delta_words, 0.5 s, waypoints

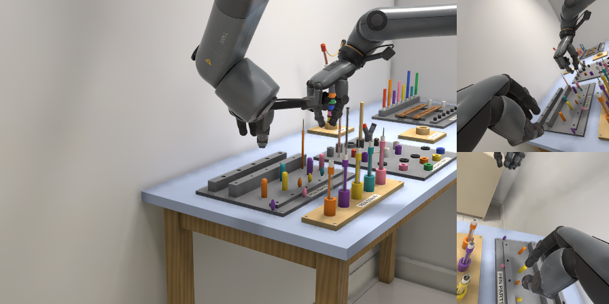R 215 324 1370, -3 100 -4, -96 -4 -29, 4, tips 17 32 124, 25 61 125, 6 44 75, -13 40 66. L 55 284 1094, 10 86 50, 8 50 -86, 14, tips 17 -32 124, 25 -62 124, 6 -62 125, -14 -63 121. Camera 491, 0 28 96, 100 1 0

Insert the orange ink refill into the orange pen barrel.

R left 33 down 13 away 164 tipaway 2 cw 24 tipright 2 open 1t500499500i500500500m500500500r500500500 L right 0 close 1t500500499i500500501m500500500r500500500
